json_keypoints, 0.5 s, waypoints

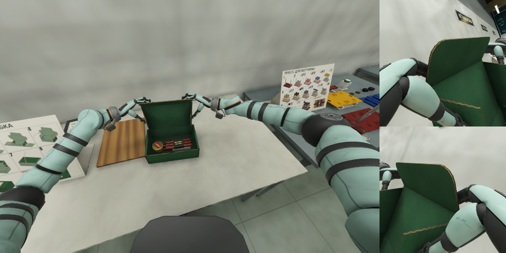R 587 10 1022, -2 77 -64, 55 55 64, 81, tips 12 -9 104, 18 84 106, 3 86 105. L 557 192 1023, 21 -74 -64, -69 35 -63, 81, tips 12 8 104, 17 -87 105, 3 -86 105. Base. Head 0 43. Camera 121 1 1409, 67 0 -74, 0 -100 0
{"right": {"points": [589.6, -82.7, 1098.4, 559.2, -17.8, 989.8, 614.2, 37.0, 1053.6], "thumb": [12.5, -8.6, 103.5], "index": [17.6, 83.8, 105.9], "middle": [3.3, 86.3, 105.5]}, "left": {"points": [532.3, 281.6, 1099.4, 522.5, 210.2, 991.0, 591.7, 174.8, 1054.8], "thumb": [11.8, 7.9, 104.0], "index": [17.5, -86.8, 105.0], "middle": [3.2, -86.2, 105.4]}, "base": [0.0, 0.0, 0.000], "head": [-0.002, 0.749]}

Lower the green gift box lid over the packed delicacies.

{"right": {"points": [535.8, -88.5, 1085.4, 530.5, -21.1, 974.8, 556.0, 34.8, 1051.0], "thumb": [15.6, -4.0, 104.0], "index": [17.8, 86.5, 104.8], "middle": [3.9, 86.0, 105.6]}, "left": {"points": [479.7, 271.6, 1086.5, 494.2, 205.8, 975.2, 536.6, 159.5, 1053.2], "thumb": [13.4, 6.3, 104.2], "index": [17.5, -87.0, 105.3], "middle": [3.1, -86.1, 105.4]}, "base": [0.0, 0.1, 0.000]}
